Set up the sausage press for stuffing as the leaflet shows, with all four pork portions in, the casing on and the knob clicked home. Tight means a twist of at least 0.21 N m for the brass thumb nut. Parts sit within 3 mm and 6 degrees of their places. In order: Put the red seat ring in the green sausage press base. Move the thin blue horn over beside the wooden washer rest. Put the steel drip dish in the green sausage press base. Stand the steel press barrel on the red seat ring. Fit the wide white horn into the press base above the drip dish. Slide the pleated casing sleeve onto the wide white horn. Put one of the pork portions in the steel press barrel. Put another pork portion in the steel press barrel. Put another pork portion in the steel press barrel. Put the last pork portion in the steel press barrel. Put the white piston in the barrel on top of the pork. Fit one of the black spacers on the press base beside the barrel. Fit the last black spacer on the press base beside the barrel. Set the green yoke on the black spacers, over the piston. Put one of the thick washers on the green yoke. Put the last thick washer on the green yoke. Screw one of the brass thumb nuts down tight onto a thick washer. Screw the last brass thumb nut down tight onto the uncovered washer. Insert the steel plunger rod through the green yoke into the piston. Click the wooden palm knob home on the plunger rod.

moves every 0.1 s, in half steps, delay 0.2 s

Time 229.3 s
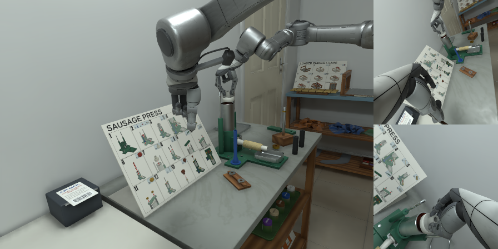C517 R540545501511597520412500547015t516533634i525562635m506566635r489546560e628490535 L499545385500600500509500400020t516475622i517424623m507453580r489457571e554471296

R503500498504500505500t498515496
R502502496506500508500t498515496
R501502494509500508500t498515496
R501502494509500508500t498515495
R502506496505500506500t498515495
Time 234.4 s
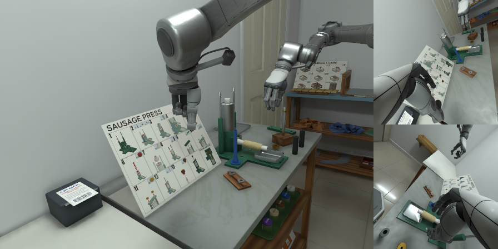C517 R588562487495599510429503430041t514522634i526579635m506579635r489543571e676493553 L499545385500600500509500400020t516475622i517424623m507453580r489457571e553470296

R548538493493464495500
R546540494495464494500
R545540493497466492500
R544538491496466495500
R538540493496470495500
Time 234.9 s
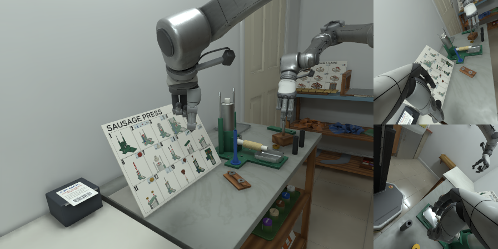C517 R600573485496600504457502410041t514522634i526579635m506579635r489543571e679493554 L499545385500600500509500400020t516475622i517424623m507453580r489457571e553470296

R532542495496476495500
R519540498498484497500
R512536499500490497500
R504524499
R503514500500498500500
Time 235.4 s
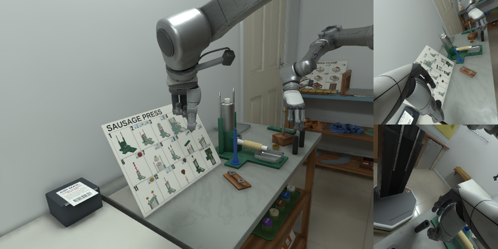C517 R609584484500600500480500402041t514522634i526579635m506579635r489543571e678498554 L499545385500600500509500400020t516475622i517424623m507453580r489457571e553470296

R504508499e492500499
Re494496499
R503500500
hold
hold
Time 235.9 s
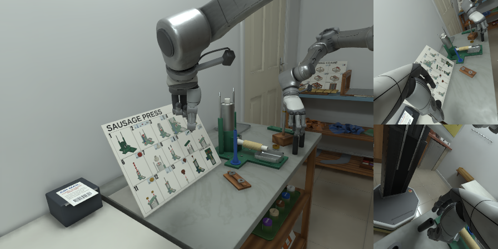C517 R610589484500600500483500402041t514522634i526579635m506579635r489543571e676500554 L499545385500600500509500400020t516475622i517424623m507453580r489457571e553470296

hold
hold
R502500499
hold
R501500502
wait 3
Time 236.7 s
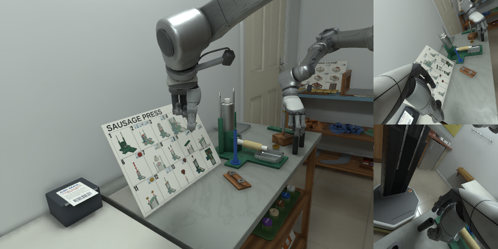C517 R609589484500600500483500402041t514522634i526579635m506579635r489543571e676501554 L499545385500600500509500400020t516475622i517424623m507453580r489457571e553470296

R503512500
R503524498
R503528498
R503528500501498502500
R503522500
R503514500
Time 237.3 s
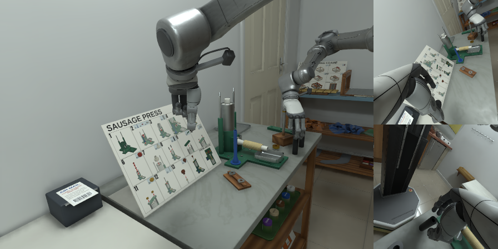C517 R609593484500600500483500402041t514522634i526579635m506579635r489543571e675504554 L499545385500600500509500400020t516475622i517424623m507453580r489457571e553470296

hold
R502500499
hold
hold
Rt500501500i500498500m500498500
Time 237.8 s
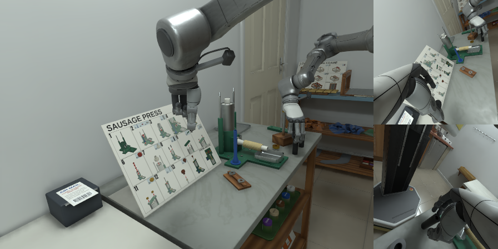C517 R609597484500600500483500401041t514522634i526579635m506579635r489543571e674506553 L499545385500600500509500400020t516475622i517424623m507453580r489457571e553470296

Rt501505500i500495500m500495500
Ri500495500
Ri500495500m500495500
Rt501503500i500495500m500495500
Rt500503500i500495500m500495500
Rt500503500i500495500m500495500
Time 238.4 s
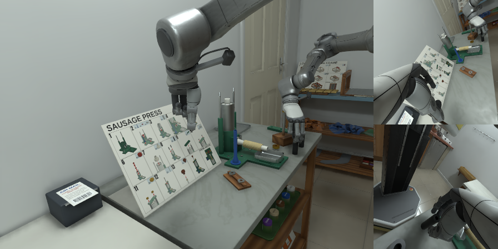C517 R609597484500600500483500401031t515526634i526573636m506574635r489543571e674506553 L499545385500600500509500400020t516475622i517424623m507453580r489457571e553470296

Rt501503500i500495500m500495500
Rt501504500i500495500m500495500
Ri500494500m500495500
Rt501504501i500494500m500495500
Rt500501501i500494500m500495500
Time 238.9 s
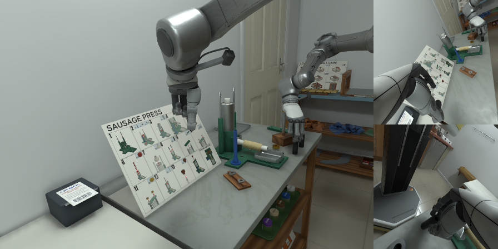C517 R609597484500600500483500401018t515531634i526565636m506566636r489543571e674506553 L499545385500600500509500400020t516475622i517424623m507453580r489457571e553470296

Rt500503499i499498499m500498499
Rt501511497i499496498m500497498r500501498
Rt502518494i498495497m500495496r500500497
Rt502518494i498493497m500493496r500500497
R503496500t501517495i498490497m500491497r500500497
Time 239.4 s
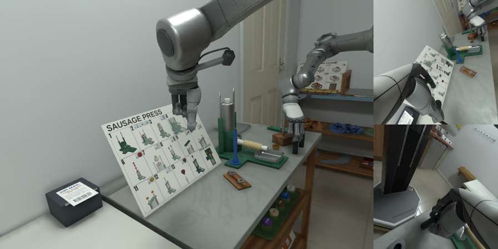C517 R609597484500600500483500401014t516533634i526562636m506563635r489544570e674506553 L499545385500600500509500400020t516475622i517424623m507453580r489457571e553470296

R503482500t501516496m500490497r500500497
R500466500t501515495r500500497
R493454501500502500500t501516495m499491496r500501497
R483446501t501517495r500501497
R464438503500502500500t501517495r500501497e478462497
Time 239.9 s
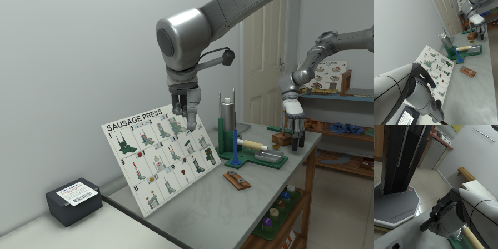C517 R609592484500600500483500401012t516534634i526561636m507562636r489543565e675504554 L499545385500600500509500400020t516475622i517424623m507453580r489457571e553470296

R447434503499504498500t501517495r500501497e462462494
R434430506499506498500t501516495m500493497e455466492
R424428506500506500500t501516495r500501498e451470490
R422428508500506500500t501516495r500502499e450470488
R424428506500506500500t501516495
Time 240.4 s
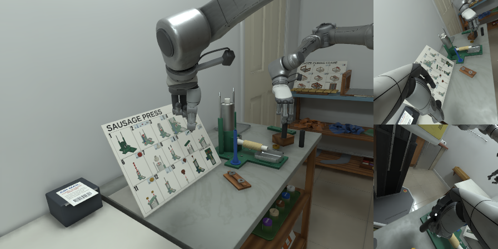C517 R595574485500600500479500402011t516534634i526562636m506562635r489545561e669494553 L498544385500600500509500400020t516475622i517424623m507453580r489457571e553470296

R422426508501506502500t501516495
R422426508500508503500t501516495
R424426506498508501500t501516495
R424426506500506500500t501516495e446472476
R422426508501506502500t501516495e442468472
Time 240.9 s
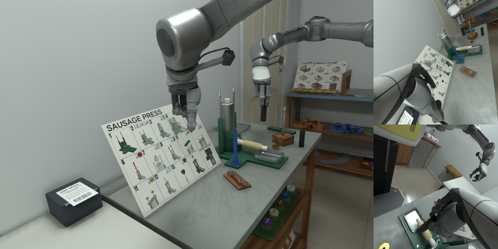C517 R573555487500600500473500404011t516534634i526562636m506562635r489547560e656487549 L498545385500600500509500400020t516475622i517424623m507453580r489457571e553470296

R422426508501506502500t501516495e444474470
R424426506500506500500t501516495e441478467
R425426508500506500500t501516495e440476463
R425428508501506502500t500516495
R427430507501506502500t500516495
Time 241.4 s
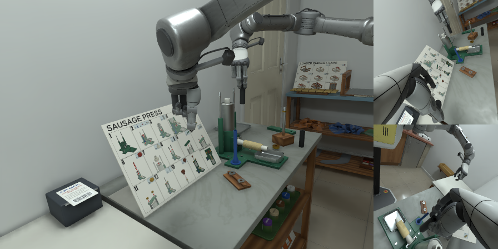C517 R551535489501600499468500405011t516534634i526562636m506562635r489547560e641479541 L498544385500600500509500400020t516475622i517424623m507453580r489457571e554470296

R435438505501506502500t500516495
R447450503501506502500t500516495
R465478504t500516495
R482504504501502502500t500516495
R491514502t500516495
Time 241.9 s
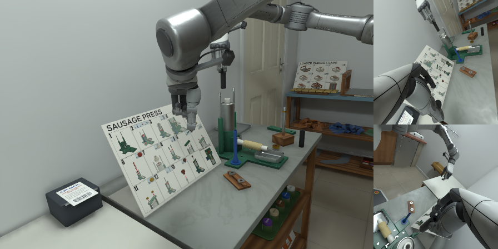C517 R533519490501600499463500407011t516534634i526562636m506562635r489547560e626474530 L498545385500600500509500400020t516475622i517424623m507453580r489457571e554470296

R496510501t500516495
R500506500t500516495e492498493
R502504499t500516495e493500495
Rt500516495e495502497
Rt500516495
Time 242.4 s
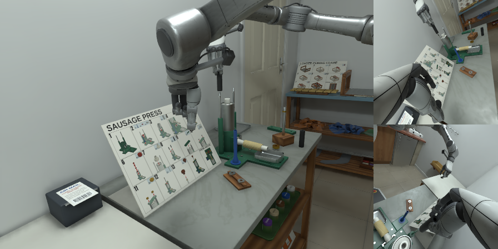C517 R531522490500600500463500407011t516534634i526562636m506562635r489547560e623475528 L498545385500600500509500400020t516475622i517424623m507453580r489457571e554470296

Rt500516495
Rt500516495
Rt500516495
Rt500516495
Rt500516495
Rt500516495
Rt500516495
R504496502t499516495
Rt499516495i498490496m500494497
Rt499516495
R504498499t499516495
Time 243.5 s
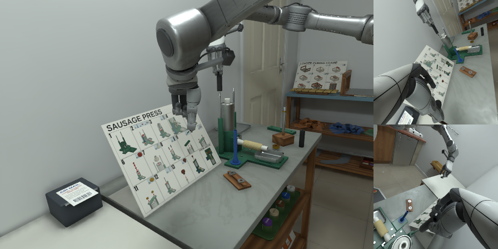C517 R531522491500600500463500407011t516534634i526562636m506562635r489547560e623475528 L499545385500600500509500400020t516475622i517424623m507453580r489457571e554470296

Rt499516495
R503498500497502500500t499516495
R503500500492502499500t499516495
R502502499490500500500t499516494
R501506502t499516494
R503508500t499516495
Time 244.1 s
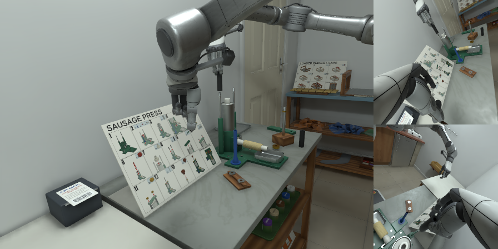C517 R531522490501600497462498408011t516534634i527561636m506562635r489547560e623476529 L499545385500600500509500400020t516475622i517424623m507453580r489457571e554470296

R504510499t499516495
R504510499t499516495
R503510500t499516495
R503510500t499516495
R503508500t499516495
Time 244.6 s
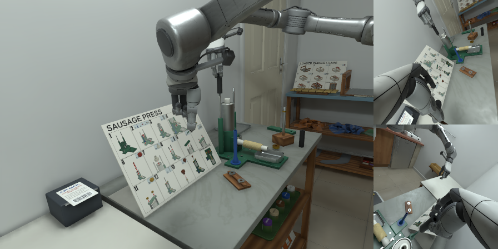C517 R530525490500600495462495407011t516534634i527561636m506562635r489547560e623478529 L499545385500600500509500400020t516475622i517424623m507453580r489457571e554470296

R504506499t499516495
Rt499516495i497490496
Rt499516495
Rt499516495
Rt499516495
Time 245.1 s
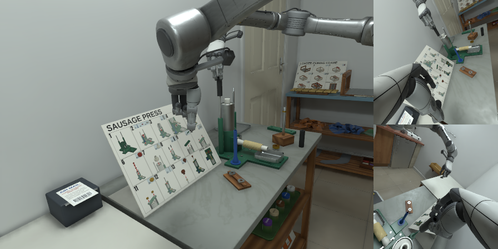C517 R530527490500600495462495407011t516534634i527561636m506562635r489547560e623480530 L499545385500600500509500400020t516475622i517424623m507453580r489457571e554470296

R503504500t499516495
R503516500t499516495
R503528500t499516495
R503538500t499516495e493516498
R503544500t499516495e494522499
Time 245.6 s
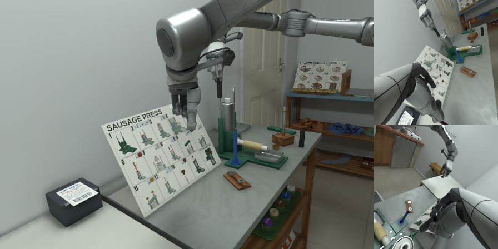C517 R530530490500600495462495407011t516534634i526561635m506562635r489547560e623481530 L499545385500600500509500400020t516475622i517424623m507453580r489457571e554470296

R503548500t499516495e493530501
R504550502t498516495e493530501
R504550502t498516495
R504544499t498516495
R504538499t498516495
